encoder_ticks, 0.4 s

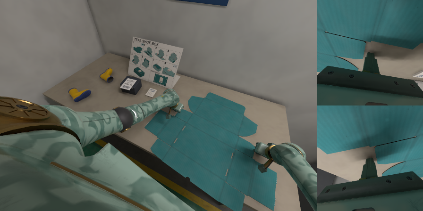R joints 45 22 -56 52 50 -57 45, 595 -251 795, 43 0 -90, 0 100 0, 0. L joints 38 15 -32 52 40 -64 35, 592 252 795, 42 -1 -91, 0 100 -1, 0. Torso joints 423. Base. Head 35 50. Camera 100 44 1456, 53 37 -76, 57 -82 0
2563,2298,1413,2639,2622,1397,2558,0,2479,2221,1682,2645,2502,1320,2445,0,423,0,0,2048,2446,2616

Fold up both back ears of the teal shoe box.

2561,2294,1412,2655,2617,1377,2580,0,2475,2214,1681,2660,2495,1301,2465,0,422,0,0,2048,2446,2616
